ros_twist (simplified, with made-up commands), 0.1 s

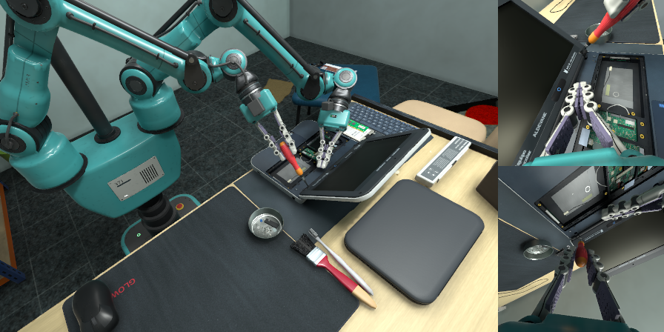R 516 321 139, 69 1 -72, 49 73 47, 20. L 565 421 51, 34 -75 -57, -91 -41 0, 0. Camera 877 -50 620, -58 40 -71, 65 75 -11

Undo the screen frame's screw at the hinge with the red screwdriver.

right_twist: {linear: {x: -0.003, y: 0.004, z: -0.004}, angular: {x: -1.38, y: -0.02, z: 1.38}}
right_gripper: {position: 0.000}
left_twist: {linear: {x: 0.000, y: 0.000, z: 0.000}, angular: {x: 0.00, y: 0.00, z: 0.00}}
left_gripper: {position: 0.000}
